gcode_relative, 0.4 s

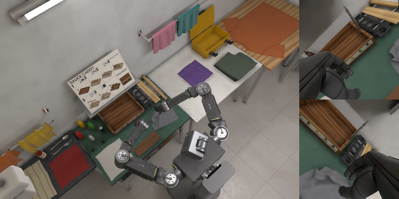R 543 -86 208, -13 -1 -99, 99 4 -13, 21, tips 13 22 104, 17 55 105, 3 56 105, -10 56 102, -23 58 92. L 537 93 209, -13 0 -99, -99 0 13, 29, tips 13 -18 104, 17 -60 105, 3 -61 105, -10 -61 103, -23 -62 92. Base. Camera -107 329 1821, 43 -23 -87, -63 -77 -10

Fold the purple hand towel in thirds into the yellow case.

T1 G91 G1 X26.3 Y-28.4 Z-32.1 A0.9 B-4.0 C13.8 S5.8
T1 M100 (thumb) 0.0 3.7 0.1
T1 M100 (index) 0.0 -4.1 0.1
T1 M100 (middle) 0.0 -2.5 0.2
T1 M100 (ring) -0.1 -2.1 0.2
T1 M100 (little) -0.2 -2.6 0.1
T2 G91 G1 X-9.3 Y-37.4 Z-23.6 A-0.1 B-3.1 C-3.1 S18.2
T2 M100 (thumb) 0.0 -3.1 -0.6
T2 M100 (index) 0.0 1.8 -0.3
T2 M100 (middle) 0.0 2.3 0.0
